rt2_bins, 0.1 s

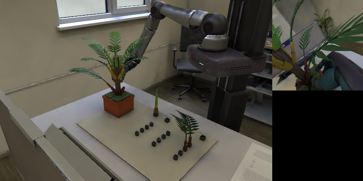R 482 -251 168, 17 91 -37, 98 -18 1, 9, tips 15 30 124, 15 64 126, 6 44 72, -10 41 66, -21 40 59. Base. Camera 666 879 673, -22 -86 -45, -97 25 -1

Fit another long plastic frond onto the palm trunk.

0 117 132 126 120 129 132 233 128 128 128 128 128 128 128 128 128 128 128 128 128 128 128 128 128 128
